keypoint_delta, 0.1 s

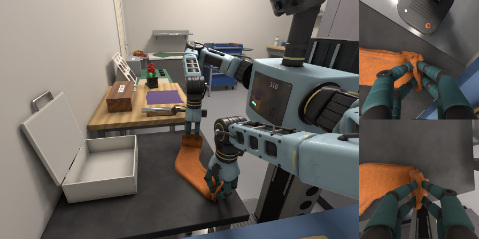R 56 411 664, 0 100 -1, 15 1 99, 1, tips 19 -7 132, 19 10 132, -19 9 132, -19 -8 132. L 124 449 403, -3 100 3, 64 4 -76, 2, tips 19 2 131, 19 -16 131, -19 -8 131, -19 10 132. Base. Camera 1267, 0 45 89, 100 0 0

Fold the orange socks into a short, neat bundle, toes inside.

R495478452505500507497500498t500518490i500473485m500473484r500525485 L500501499497499505503500498t500484491i500526488m500526485r500473484 B500500500
